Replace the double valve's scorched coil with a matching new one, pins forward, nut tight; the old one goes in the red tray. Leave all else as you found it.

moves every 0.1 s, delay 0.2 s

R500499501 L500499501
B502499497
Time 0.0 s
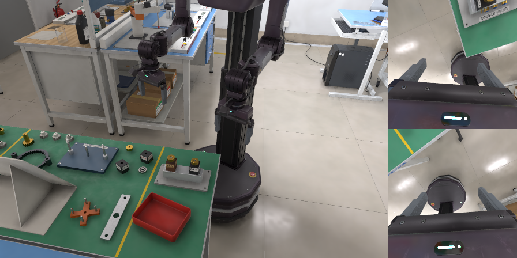C536 R449650513500600500419500559110e478599599 L527650451500600500418500558110e569599531

B507498488
B515495475
B522492463
B529490454
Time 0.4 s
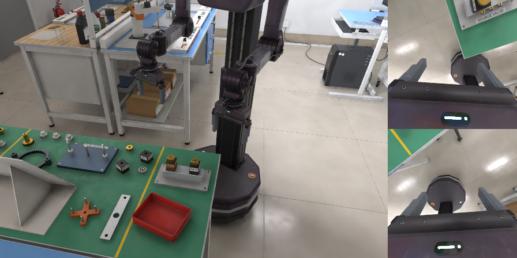C536 R447650514500600500420500561110e478599599 L522650450500600500420500560110e567599529

B534488445
B538486437
B541485431
B543484427
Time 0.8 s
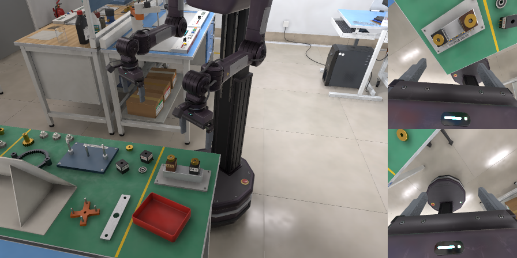C536 R424650520500600500431500572110e470599600 L489650445500600500430500572110e548599518

B544483425
R501500502 B544482425
B543483428
B541485433
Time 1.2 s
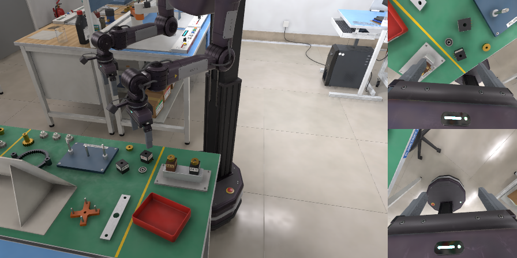C536 R396650537500600500449500586110e458599604 L442650449500600500448500586110e516599507

B537487439
B532488447
B526491456
B519493467
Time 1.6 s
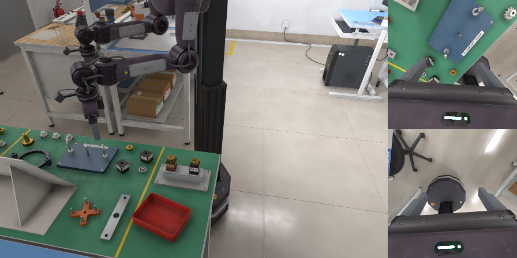C536 R373650556500600500467500594110e448599610 L400650461501600500467500594110e484599503

B513496478
B506498490
hold
hold
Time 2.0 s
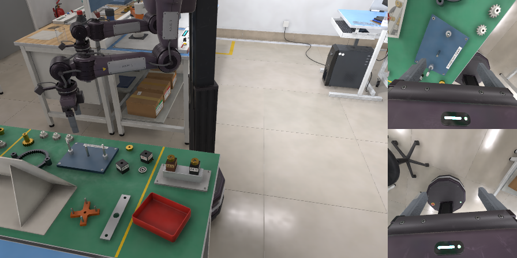C536 R365650567500600500476500597110e443599614 L383650470500600500475500597110e468599503

hold
hold
hold
hold
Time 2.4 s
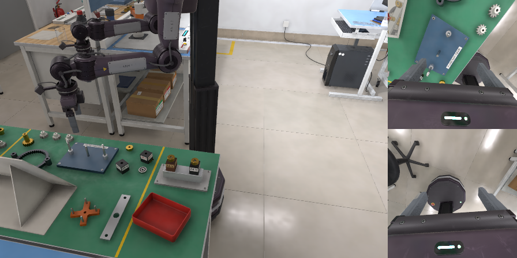C536 R365650567500600500476500597110e443599614 L384650469500600500475500597110e467599503

hold
hold
hold
L501499500500501500500
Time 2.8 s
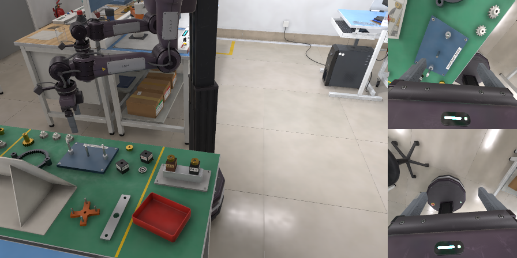C536 R365650567500600500476500597110e443599614 L383650469500600500475500597110e467599503

L500498499499503500500
L500497497497507500500
L501496494495511500500
L502495492493515500500
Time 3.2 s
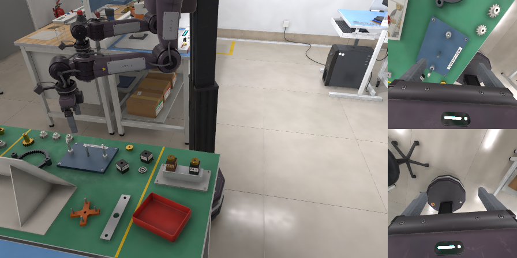C536 R365650567500600500476500597110e443599614 L383649468500600498481502598110e468599502

R501499500 L501494491492519500500
L501494490491523499500
L500493489490527498500
L499492488488530497500
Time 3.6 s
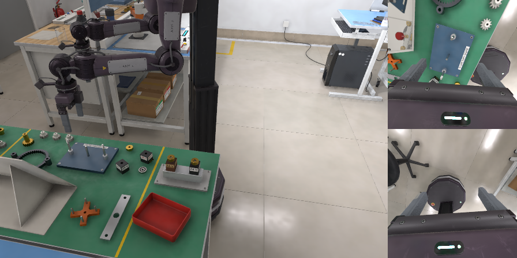C536 R365650567500600500476500597110e443599614 L383647464499599486510514599110e471598495

L498492488487532497500
L497492489487534497500
L495492490487536497500
L493492491486537496500e510486466
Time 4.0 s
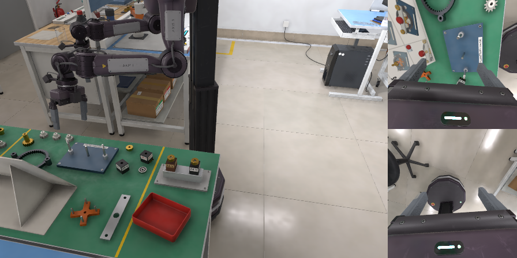C536 R365650566500600500476500597110e443599613 L382645459494595471550528582110e474596486

L491492492485538496500e510483464
L491493493485539496500e509480464
L492494495485541496500e508477464
L495497497485542494500e507474464
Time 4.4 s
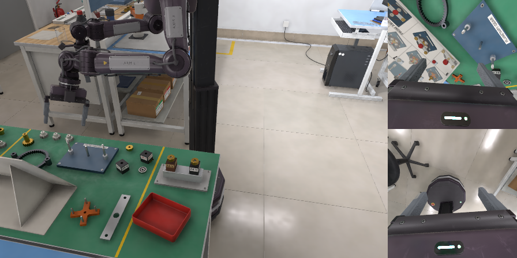C536 R365650566500600500476500597110e443599613 L379641455478588458587537533110e480590471

L500499500484542493500e506471465
L505502501484542491500
L512505502485542489500e506464469
L519508501485542488500e507462472
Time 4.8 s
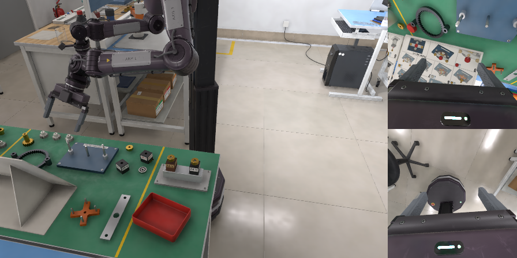C536 R365650566500600500476500597110e443599613 L377641454459581458590526465110e484578454

L527511501486542487500
L534511499487540485500
L541511496487539485500
L547511494489538485500e502453483
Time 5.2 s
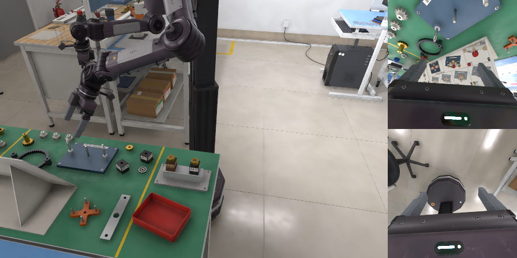C536 R365650566500600500476500597110e443599613 L387645453452582469551497414110e487561441

L551509492491536484500e500452486
L554506489492533484500
L557503488493531484500
L558499487495529485500
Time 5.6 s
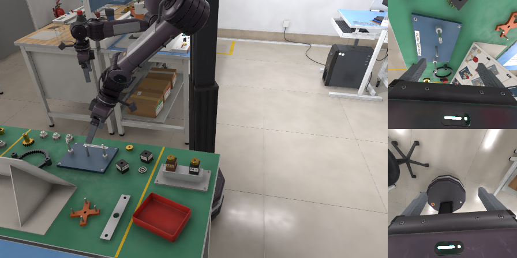C536 R365650566500600500476500597110e443599613 L408650450458589482493477403110e488540433

L558495486497527486500
L557492486498524486500e500460502
L554489488499521487500e503467505
L550486488500519489500
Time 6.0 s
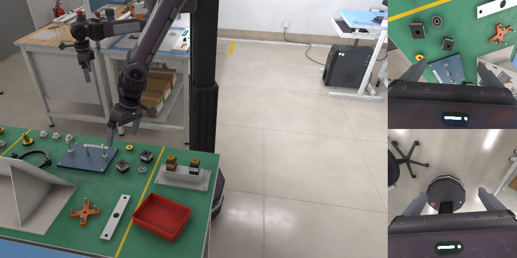C536 R365650566500600500476500597110e443599613 L434649443474596491447477418110e488519431

L547485490500516490500
L542485492501514491500e500474507
L537485493501512492500e501478507
L532485494501510493500e499480507
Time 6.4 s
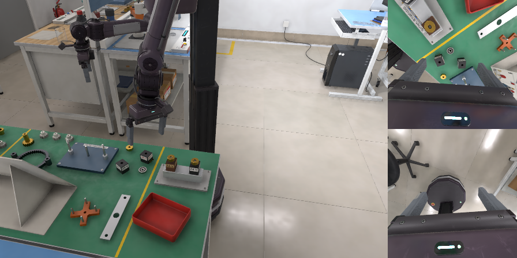C536 R365650566500600500476500597110e443599613 L455643438488599496424488437110e488504434

L527487496501508494500e498484506
L521489498501506496500e499487505
L517491499501505497500e499490504
L511493499501503498500e500494503
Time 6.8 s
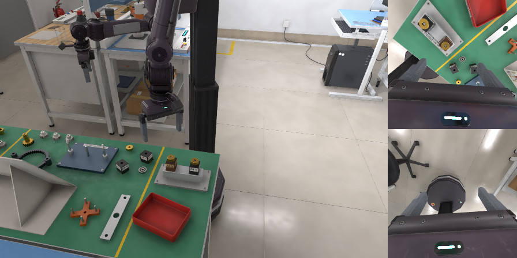C536 R365650566500600500476500597110e442599613 L468637436497600499414497448110e488495437

L506496500
hold
hold
hold
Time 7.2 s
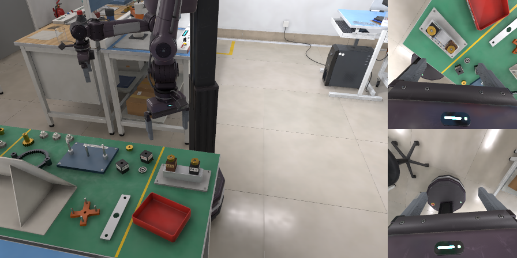C536 R365650566500600500476500597110e442599613 L472635435500600500412500452110e488491439

hold
L501499502
L502499503
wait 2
L501509501500501500460
L501521501500501500460
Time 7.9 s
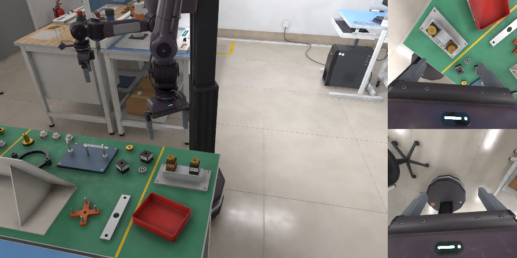C536 R365650566500600500476500597110e442599613 L472635436500600500412500452110e488491439

L502534501500501500460
L502543501
L502544502499501500500
L502539502499501500460
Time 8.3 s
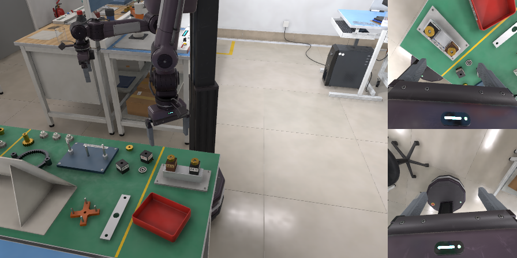C536 R365650566500600500476500597110e442599613 L473647436500600501412500453105e488506434

L501528502499501500460
L501518502500500500473
L501508501
hold
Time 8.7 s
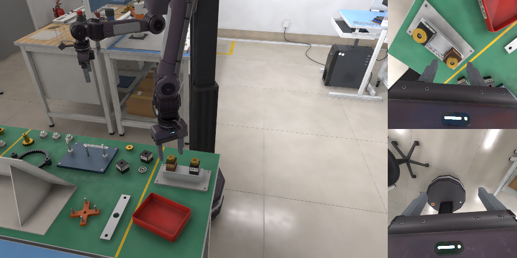C536 R365650566500600500476500597110e443599613 L473662436500600500411500454054e489518432

hold
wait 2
L500499501499497500460
L500499501499493500460
L500499501500483500460
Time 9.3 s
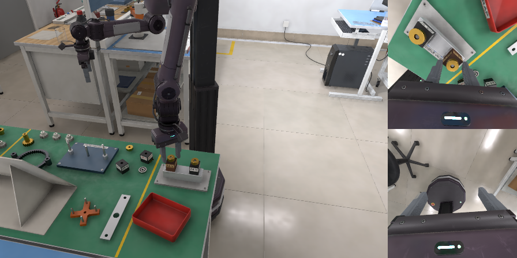C536 R365650566500600500476500597110e442599613 L473664436500600500411500454042e490520432

L501499501500471500500
L501499501500458500468
L500499501500447500500
L501499501500443500500
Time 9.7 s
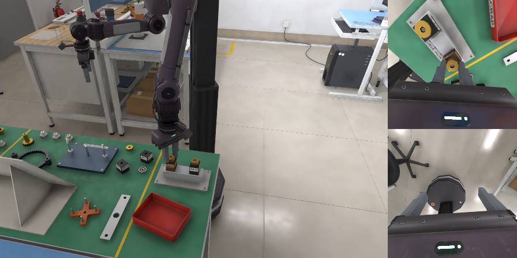C536 R365650566500600500476500597110e442599613 L473664436500600500427500432025e490520432

L501499501500442500500
L501499501500442500500
L501499501500442500500
L501499502500442500500
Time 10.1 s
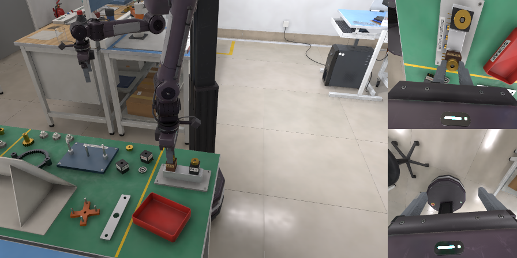C536 R365650566500600500476500597110e442599613 L473664435500600500503500400025e490520432

L501499502500441500500
L500499502500442500500
L500499502500442500500
L500499502500442500500
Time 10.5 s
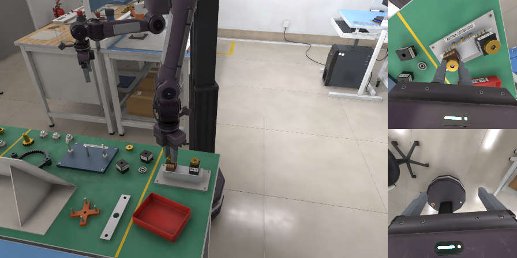C536 R365650566500600500476500597110e443599613 L473664435500600500580500440025e490520432

L500499502500442500500
L500499502500442500500
L500499502500442500500
L499499502500442500500
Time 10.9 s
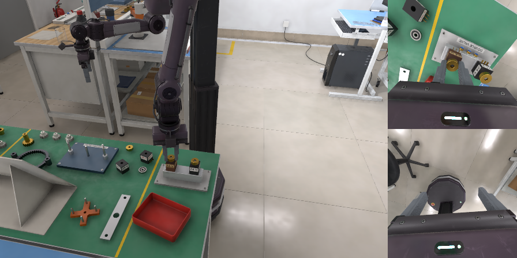C536 R365650566500600500476500597110e443599613 L473664435500600500594500535025e491520432

L499499502500442500500
L499499502500442500500
L499499502500442500500
L499499502500442500500
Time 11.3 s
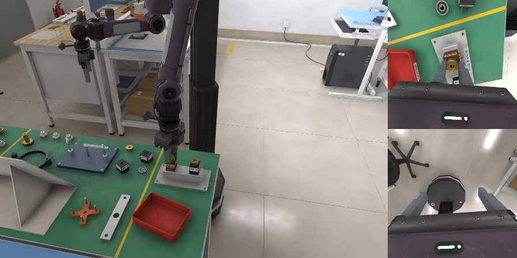C536 R365650566500600500476500597110e442599613 L474664435500600500541500591025e491520432

L499499501500442500500
L499499501500442501500
L499499501500441501500
L499499501500441500500
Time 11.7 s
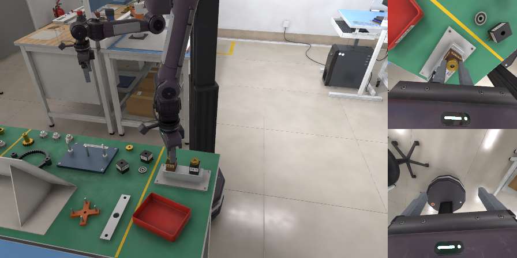C536 R365650566500600500476500597110e442599613 L474664436501600500455500589025e491520432

L499499501500446500500
L499499501500467500500
hold
hold
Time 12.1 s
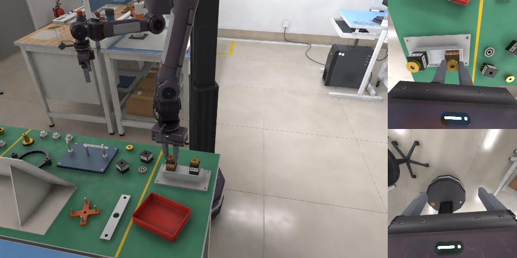C536 R365650566500600500476500597110e442599613 L473663436500600500402500522025e491520432

L500499500499500500500
hold
hold
L500499500500503500511
L500499500500508500500
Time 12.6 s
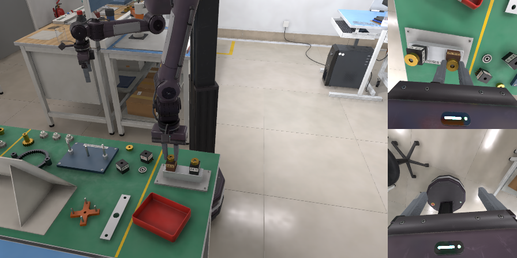C536 R365650566500600500476500597110e442599613 L473663436500600500401500512025e491520432

L500499500500518501500
L499499500500530501500
L501499501499543500500
L501499502499553500500
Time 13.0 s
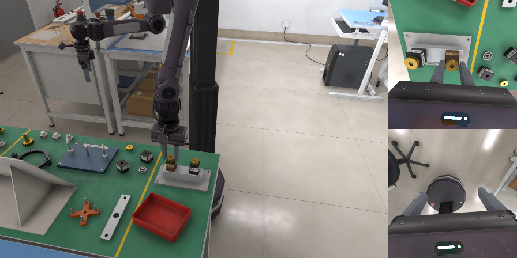C536 R365650566500600500476500597110e442599613 L473663436500600501403499526036e491520432

L502499501500557500500
L502499501500558500500
L500499501499558500500
L500500501499558500500
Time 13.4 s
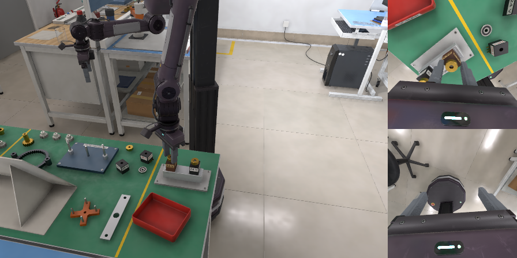C536 R365650566500600500476500597110e442599613 L473663436500600500457500590036e491520432

L501500501500558500500
L501499501500558500500
L501499501500558500500
L500499501500559500500
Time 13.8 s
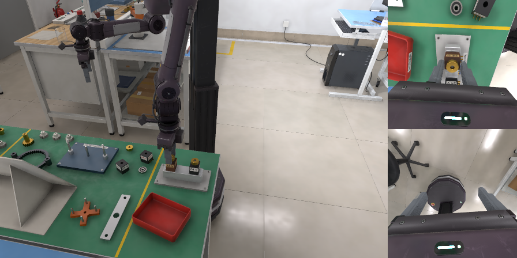C536 R365650566500600500476500597110e442599613 L473664436500600500534500594036e490520432

L501499501500558500500
L501499502500558500500
L500499501500558501500
L501499501500558500500e503501500
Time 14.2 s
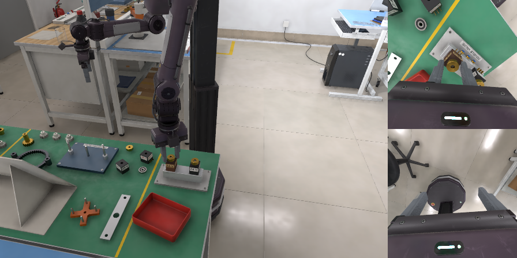C536 R365650566500600500476500597110e442599613 L473663435500600500598500521036e490520432

L501499501499558500500
L500500501500558501500
L501500501500558500500
L501499501500558500500
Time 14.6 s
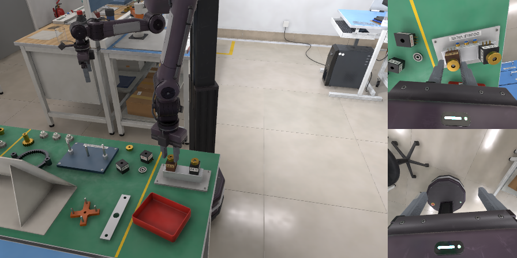C536 R365650566500600500476500597110e443598613 L473663435500600500584500446036e490520432

L501499502500558500500
L501499501500558500500
L501499501500558500500
L500499501500558501500
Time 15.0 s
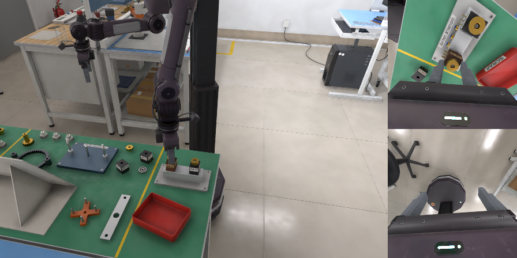C536 R365650566500600500476500597110e443598613 L473664436500600500510500401036e490520432

L501499501500558500500
L500499501500554500500
L500499501500533500500
L501499501500511500500
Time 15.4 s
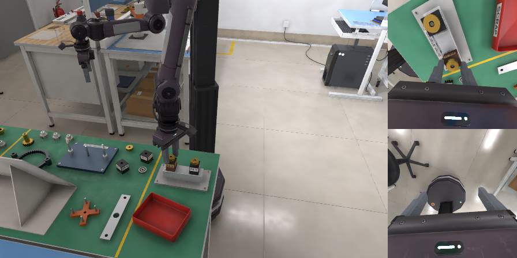C536 R365650566500600500476500597110e443598613 L473664436500600500422500438036e490520432

hold
hold
L501499501500497500465
L501499501500492500500
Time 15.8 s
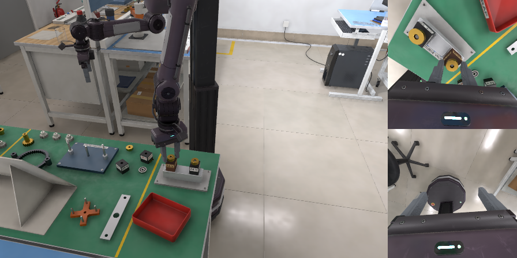C536 R365650566500600500476500597110e443598613 L473663436500600500411500454036e490520432

L500499501500482500500
L500499501500471500500
L501499501500458500500
L500499501499448500500
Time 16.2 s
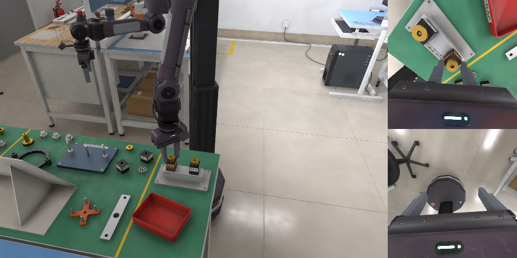C536 R365650566500600500476500597110e443598613 L473663436500600500419500442033e490520432

L500499501499443500500
L500499501500442501500
L500499501500442501500
L500499501499442500500
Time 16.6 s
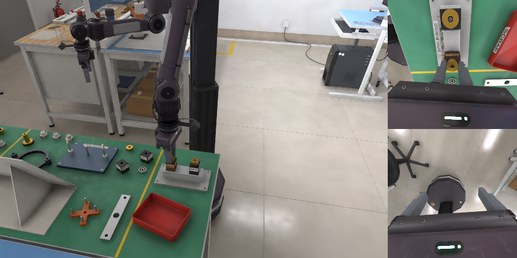C536 R365650566500600500476500597110e443598613 L473663436501600500480500402025e490520432

L500499502499442500500
L500499502500442500500
L500499502500442500500
L500499502500442500500
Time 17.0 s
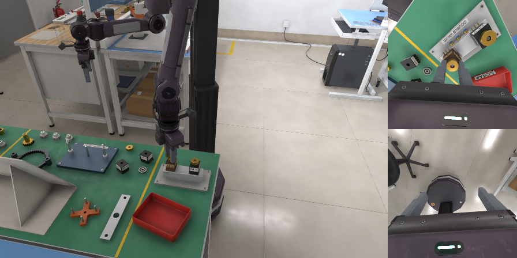C536 R365650566500600500476500597110e443598613 L473663435500600500564500423025e490520432

L500499502500441500500
L500499502500441500500
L500499502500442500500
L500499502500442500500
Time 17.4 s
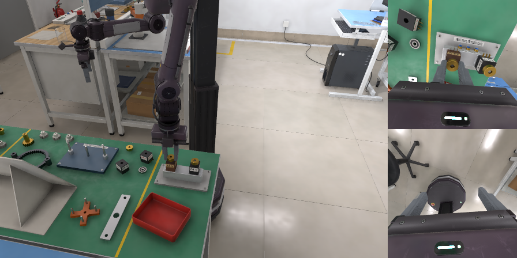C536 R365650566500600500476500597110e443598613 L473663435500600500600500503025e490520432

L499499502500442500500
L499499502500442500500
L499499502500442500500
L499499502500442500500
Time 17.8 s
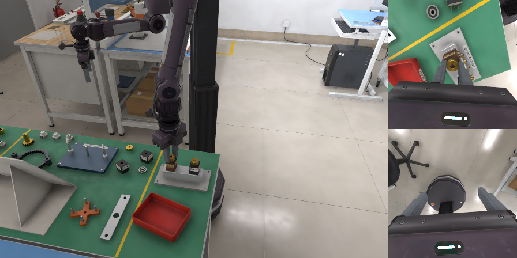C536 R365650566500600500476500597110e443598613 L473663435500600500560500580025e490520432

L499499502500442501500
L499499501500442501500
L499499501500442500500
L499499501500442500500
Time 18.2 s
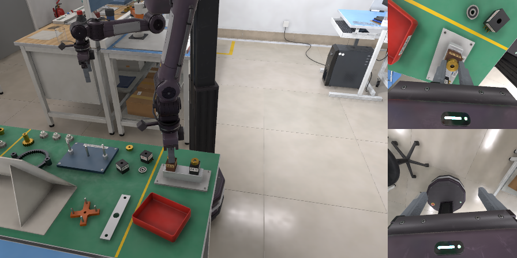C536 R365650566500600500476500597110e443598613 L473663436500600500476500597025e491520432

L499499501500442501500
L499499501499446501500
L499499501499466500500
hold
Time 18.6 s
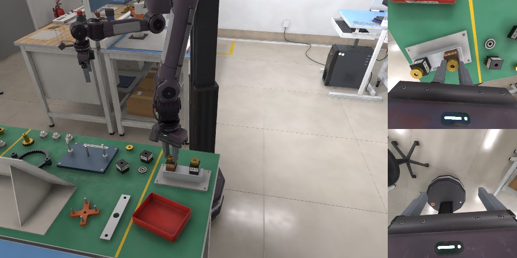C536 R365650566500600500476500597110e443598613 L473663436500600500409500541025e491520432

hold
hold
L500499501500503500511
L500499501500508500500
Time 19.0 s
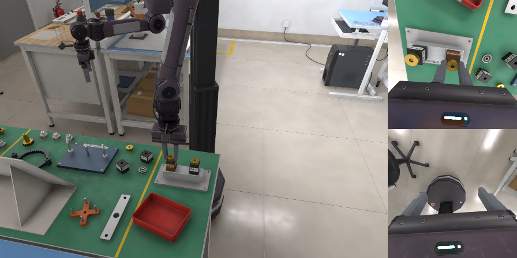C536 R365650566500600500476500597110e442598613 L473663436500600500401500512025e491520432

L500499501500518500500
L500499501500529500500
L502499501500543500500
L502499501500553500500
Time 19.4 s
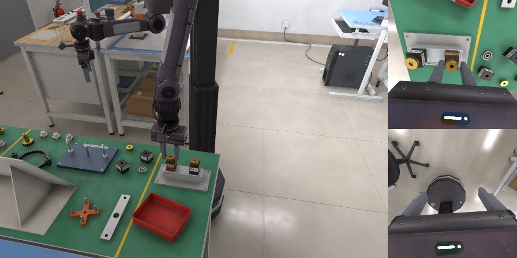C536 R365650566500600500476500597110e443598613 L473663436500600500403500526036e491520432

L501499501500557500500
L501500501500558500500
L501500501500558500500e504503501
L500499501500558501500
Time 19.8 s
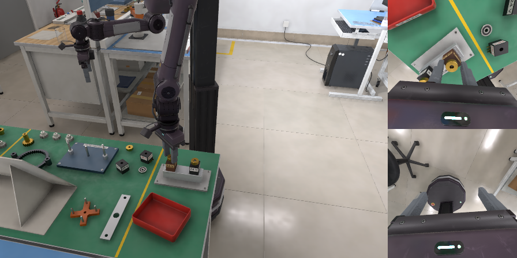C536 R365650566500600500476500597110e443598613 L473663436500600500448500585036e491520432

L500498501500558501500
L502499501499558500500
L501500502499558500500
L500499502500558500500
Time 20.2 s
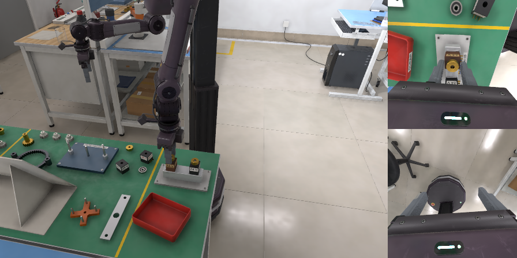C536 R365650566500600500476500597110e442599613 L473663435500600500544500590036e491520432

L500499501500558500500
L501499500500558500500
L501499501500558500500
L501499501500558500500
